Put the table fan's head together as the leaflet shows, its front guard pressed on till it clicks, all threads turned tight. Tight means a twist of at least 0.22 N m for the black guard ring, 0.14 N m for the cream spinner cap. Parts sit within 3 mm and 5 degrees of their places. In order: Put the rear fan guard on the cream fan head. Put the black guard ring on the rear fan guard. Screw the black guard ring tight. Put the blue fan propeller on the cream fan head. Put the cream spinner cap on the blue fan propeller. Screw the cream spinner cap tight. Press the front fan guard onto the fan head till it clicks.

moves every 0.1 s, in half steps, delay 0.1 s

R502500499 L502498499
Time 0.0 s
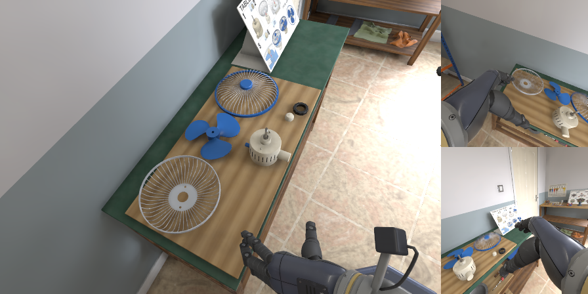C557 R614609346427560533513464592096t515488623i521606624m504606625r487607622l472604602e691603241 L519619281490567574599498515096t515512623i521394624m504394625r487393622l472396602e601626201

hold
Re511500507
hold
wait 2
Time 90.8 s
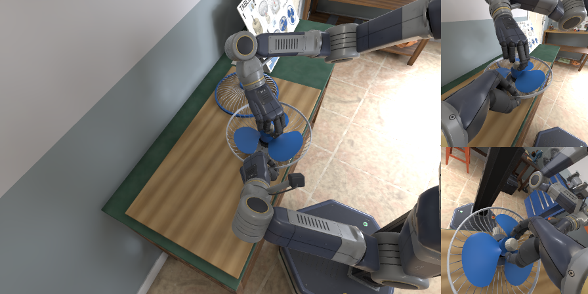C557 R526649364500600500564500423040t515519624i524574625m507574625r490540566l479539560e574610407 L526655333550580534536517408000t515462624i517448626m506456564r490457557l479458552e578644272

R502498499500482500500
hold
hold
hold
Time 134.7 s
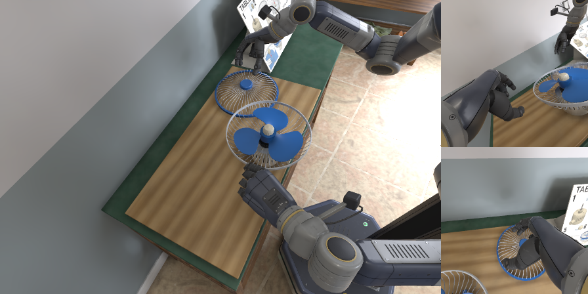C557 R514645425458584464446509584068t515505624i524588625m506589625r490541566l479539560e620636401 L511636314469576557557563447029t515484624i515423625m506456574r490460566l479461559e615630268

R508572544501522527500 L486492473508478523500e536470483
R506568545498520524500 L487496475508480521500e529474485
R502552540496516518500 L489496483505484515500e519482493
R498534530496512512500 L492498490503488509500e511488496
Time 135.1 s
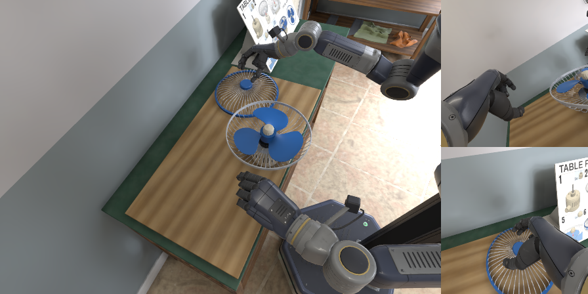C557 R514660435438574472460500591068t515505624i524588625m506589625r490541566l479539560e625641389 L507634309449566554553574459029t515484624i515423625m506456574r490460566l479461559e621624265

R500516517 L498498494502494506500e506494498
hold
hold
hold
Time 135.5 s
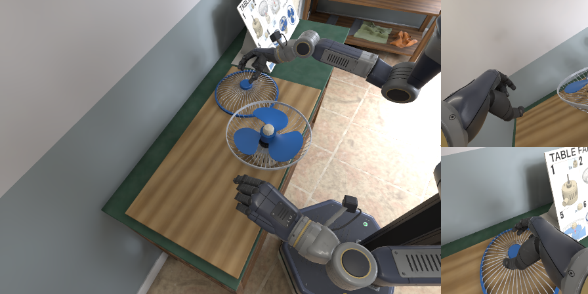C557 R514663439435571474463500593068t515505624i524588625m506589625r490541566l479539560e625641389 L506633308444564553552577462029t515484624i515423625m506456574r490460566l479461559e622624265

hold
R501500497
hold
R499500496
hold
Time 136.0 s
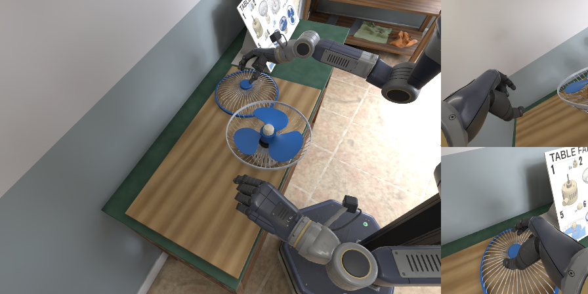C557 R514663438435571474463500593068t515505624i524588625m506589625r490541566l479539560e624641389 L506633308444564553552577462029t515484624i515423625m506456574r490460566l479461559e622624265

R501498497
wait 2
Rt501499500i500501500m501499500
Rt501496501i498505501m500488498
Rt500490500i495511500m499469483
Rt500486499i494514499m499458461
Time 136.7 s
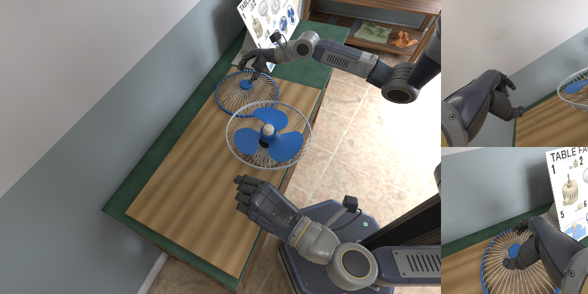C557 R514663438435571474463500593069t515503625i523592626m506582624r490541566l479539560e624641388 L506633308444564553552577462029t515484624i515423625m506456574r490460566l479461559e622624265

Rt500487498i493511497m500469455
Ri496506498m501486468
hold
Rm501499495
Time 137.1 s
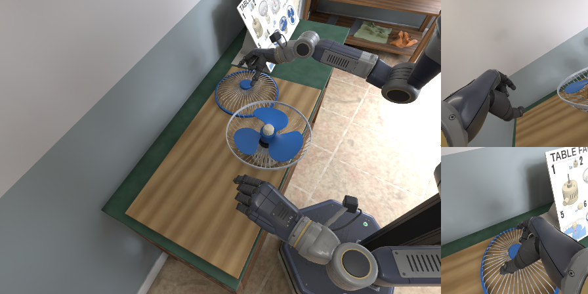C557 R514663438435571474463500593071t515489623i516605624m506544577r490541566l479539560e624641388 L506633308444564553552577462029t515484624i515423625m506456574r490460566l479461559e622624265

hold
hold
R502514499t500508502i500492502
R503532501t500516502i500483502
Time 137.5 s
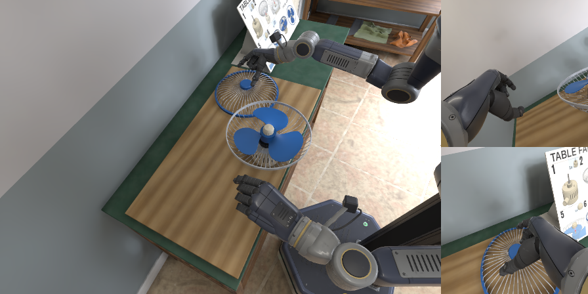C557 R514664438435571474463500593070t515489623i516604624m506543574r490541566l479539560e625641388 L506633308444564553552577462029t515484624i515423625m506456574r490460566l479461559e622624265

R503542501499502503500t500516501
R503544501t500505500i500497500
R503536501t500504500i500495500m500500499l500500499
R502524499t500502500i500498500m499500500l500499500
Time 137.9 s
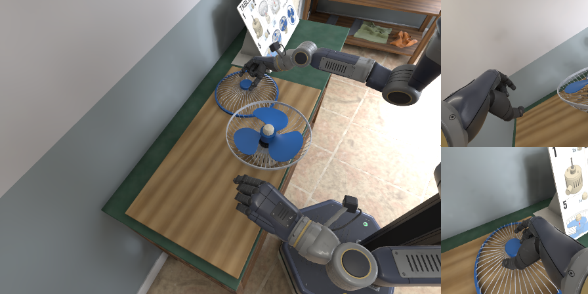C557 R514674439434570474464500593050t515502625i515591626m506543574r490541566l479539560e625642387 L506633308444564553552577462029t515484624i515423625m506456574r490460566l479461559e622624265

R502512499t500507500i500493500l500500499
Rt500514500i500488500m500500497r500500497l500500498
Rt500501500i500498500m501500500r500500501l500501500
Rt500496500i500504500l500500501
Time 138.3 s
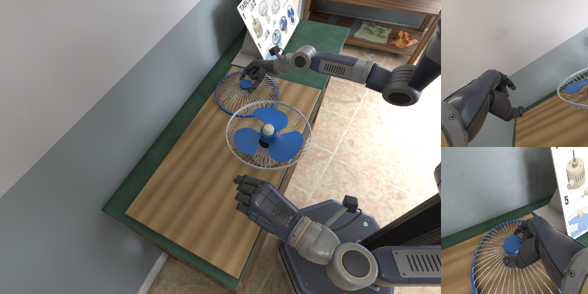C557 R514675439434570474464500593034t515513625i516580626m506543572r490541564l478539558e625642387 L506633308444564553552577462029t515484624i515423625m506456574r490460566l479461559e622624265

Rm500500502r500500502
Rt500496499
R502496499
hold
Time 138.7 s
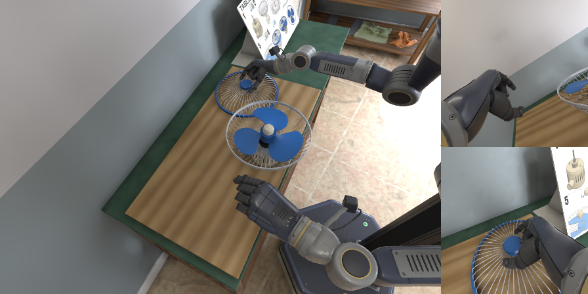C557 R514675439434570474464500593045t515506624i515588626m506543574r490540566l478539560e625642387 L506633308444564553552577462029t515484624i515423625m506456574r490460566l479461559e622624265

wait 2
Rt500510500i500493499
Rt500514500i500490499
Ri500489500
Rt500501500i500497500
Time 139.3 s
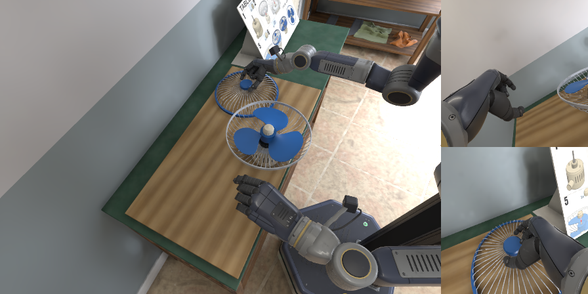C557 R514675439434570474464500593032t515515624i515580625m506543574r490540566l478539560e625642387 L506633308444564553552577462029t515484624i515423625m506456574r490460566l479461559e622624265

Rt500508499i500490499m500500498r500500498l501500499
Rt501519496i502480496m500500497r500500497l501500497
Rt502527494i503473494m500500497
Rm500500497r500500497l501500497
R503486497t502528493i503471492m500500497r500500497l501500497
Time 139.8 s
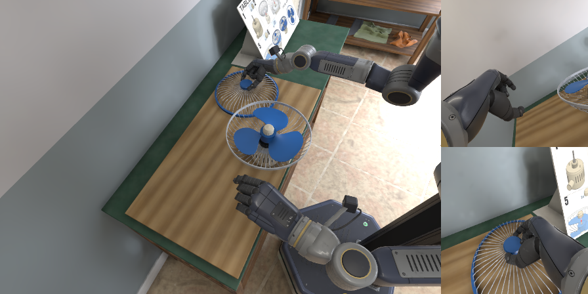C557 R514675439434570474464500593027t515518624i516576625m506543571r490540563l479539557e625642387 L506633308444564553552577462029t515484624i515423625m506456574r490460566l479461559e622624265

R502466495m500500497
R502440493t503529493m500500497r500500497l500500498
R502416489m500500497l500500498
R503400486e501494519
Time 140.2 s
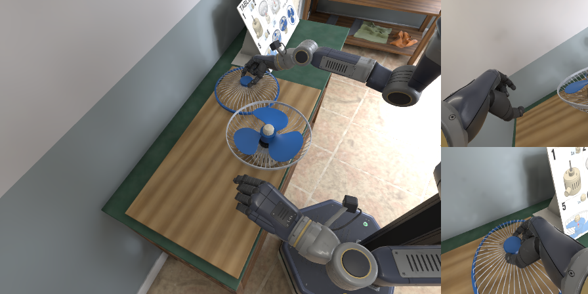C557 R514666438434570474464500593027t514518624i516576625m506543567r490540560l479539554e624642386 L506633308444564553552577462029t515484624i515423625m506456574r490460566l479461559e622624265

R503394486m500500497r500501497l500501498
R503394484
R503394480
R505408462500498500500m500501498r499501499l500501499
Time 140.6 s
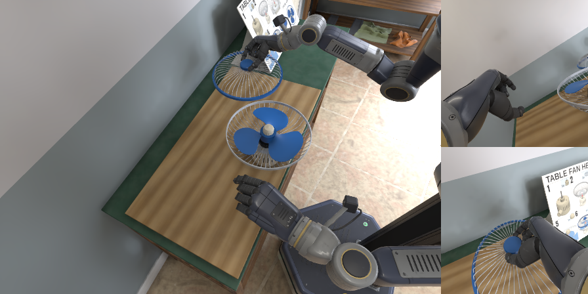C557 R515643435434570474464500593027t514518624i516576625m506544564r490541557l479540552e623639393 L506633308444564553552577462029t515484624i515423625m506456574r490460566l479461559e622624265

R510432435
R514460410e500510472
R517484396t504529492m500501500r500501499l500501499e507518449
R518496393e509520431
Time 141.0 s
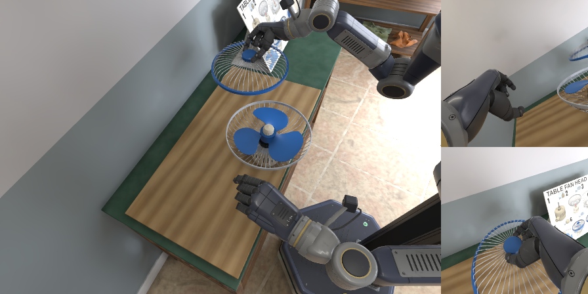C557 R517631420434570474464500593028t515518624i516576625m506544563r490542557l478541551e623641387 L506633308444564553552577462029t515484624i515423625m506456574r490460566l479461559e622624265

R518500391e510518424
R517500394
R517500394
R518500393
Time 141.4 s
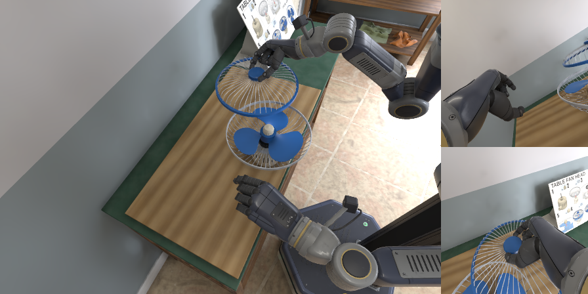C557 R521631396434570474464500593028t515518624i516576625m506545563r490542556l478542550e626645370 L506633308444564553552577462029t515484624i515423625m506456574r490460566l479461559e622624265

R518500393
R517500396
R519502400e528490447
R515512420e533486445
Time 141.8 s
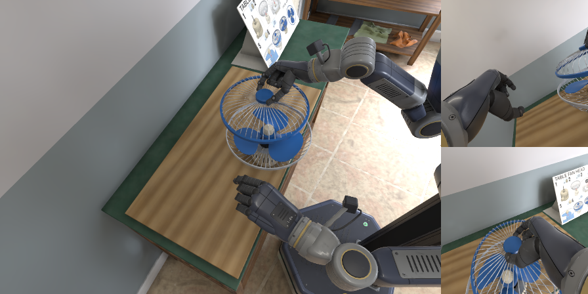C557 R525631373434570474464500593028t516518624i515576625m506545563r490542556l478542550e632643355 L506633308444564553552577462029t515484624i515423625m506456574r490460566l479461559e622624265

R508526452e537482444
R503534480
R502532495
R502522499
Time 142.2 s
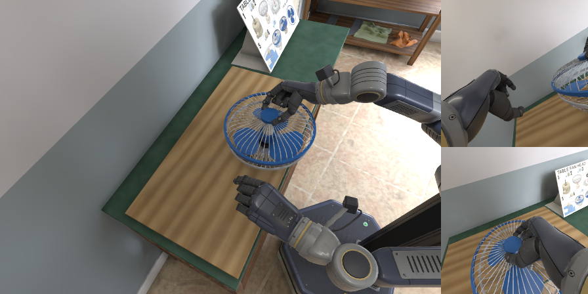C557 R526637363434570474464500593028t516518624i515576625m506545563r490542556l478542550e639640345 L506633307444564553552577462029t515484624i515423625m506456574r490460566l479461559e622624265

R503510501
hold
hold
hold
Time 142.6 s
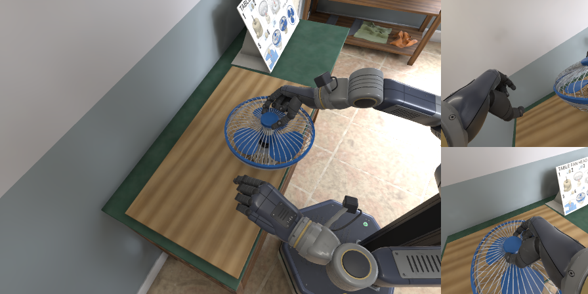C557 R526639363434570474463500593028t516518624i515576625m506545563r490542556l478542550e640639344 L506633308444564553552577462029t515484624i515423625m506456574r490460566l479461559e622624265

R502500499
R503504501
R501508502
R500510500
R502510499
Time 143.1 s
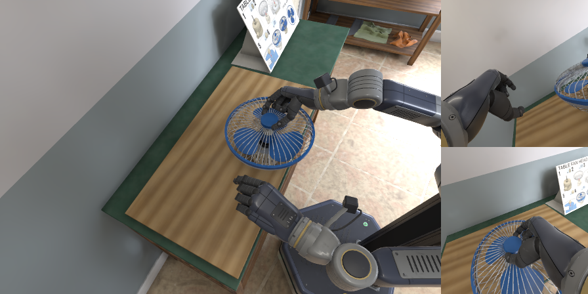C557 R526641364434570474463500593028t516518624i515576625m506545563r490542556l478542550e641639343 L506633308444564553552577462029t515484624i515423625m506456574r490460566l479461559e622624265

R503510501
R502510499
R502510499
R502514499
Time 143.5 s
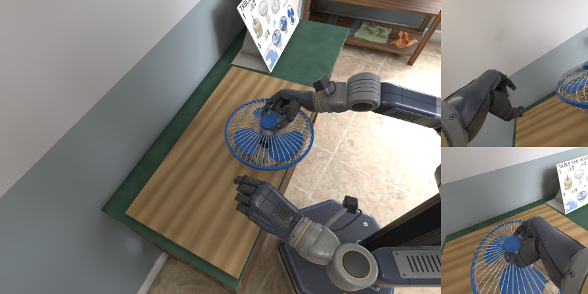C557 R526642364433570474464500593028t517518624i516576625m506545563r490542556l478542550e642638342 L506633307444564553552577462029t515484624i515423625m506456574r490460566l479461559e622624265

R502518499
R502522499t500528492r500501500
R499526498
R499530498
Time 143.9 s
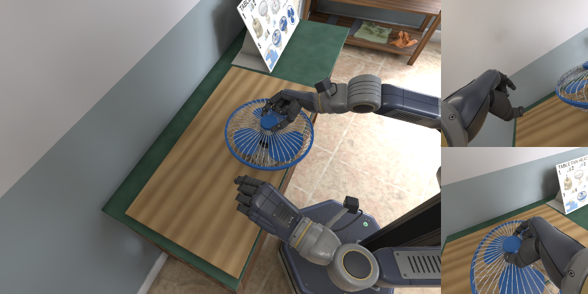C557 R526643364432569475463498593028t518518624i517576625m506545563r490543556l478542550e643637341 L506633307444564553552577462029t515484624i515423625m506456574r490460566l479461559e622624265

R499534498
R499536498
R499500503500500500500
R496500501
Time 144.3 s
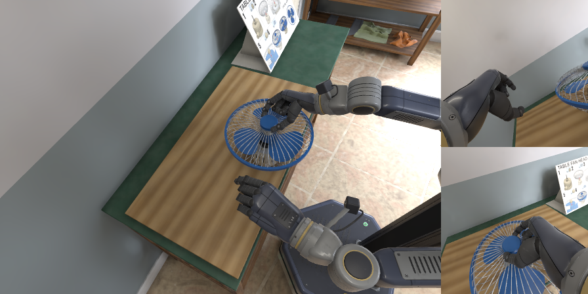C557 R527643364431568475464497593028t520518624i518576625m506545563r490543556l478542550e644637340 L506633307444564553552577462029t515484624i515423625m506456574r490460566l479461559e622624265

hold
Rt501529493
hold
hold
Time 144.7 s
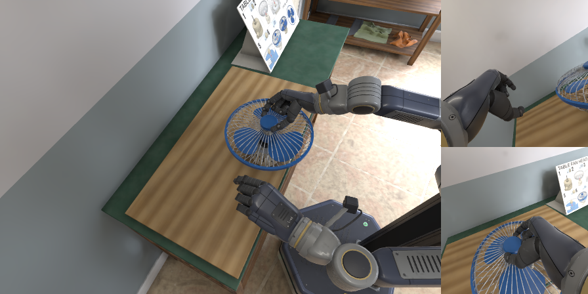C557 R526643364431568475463497593028t517517624i516575625m506545563r490543556l478542550e644637341 L506633307444564553552577462029t515484624i515423625m506456574r490460566l479461559e622624265

R501502502
R501498502
R501496502
R501494502
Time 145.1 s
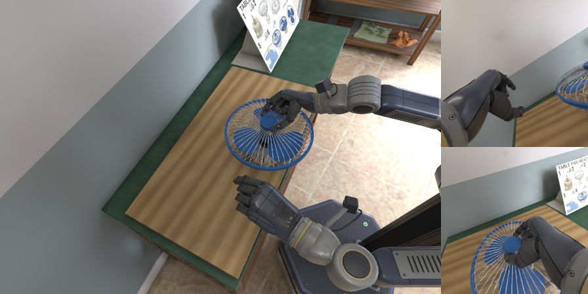C557 R526642364432569475463498593028t517517624i516575625m506545563r490543556l478542550e644637341 L506633307444564553552577462029t515484624i515423625m506456574r490460566l479461559e622624265

hold
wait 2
Rt501516498i501486498
R503494501t501500500i501500500
Rt500499500i500502500
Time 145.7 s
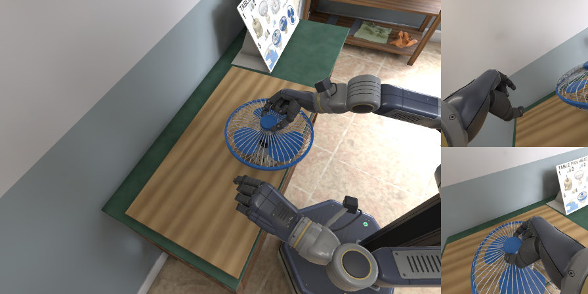C557 R526642364432568475464498593030t516516625i515576625m506545563r490543556l478542550e643637341 L506633307444564553552577462029t515484624i515423625m506456574r490460566l479461559e622624265

R503490501t501498500i501503500
R503478501t501497500i500504500
R507466508t500492500i500508500m500499503r500499502l500499501
R526464531504506501500t499490500i500510500m500499506r500497504l501498505
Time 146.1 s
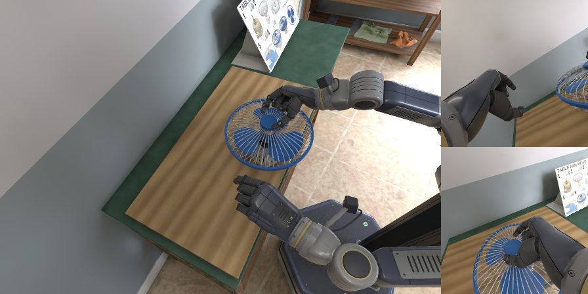C557 R526637365431568475464498593036t517512625i515580625m506545563r490543556l478542551e641638343 L506633307444564553552577462029t515484624i515423625m506456574r490460566l479461559e622624265

R545470554511512502500t499493500r500499505l500499504
R556480567514514503500t499497500m500500506r500499503l501498504
R563490575514516503500m500500505r500500502l500499504
R565496579517516505500m500499505r500500502l501499504
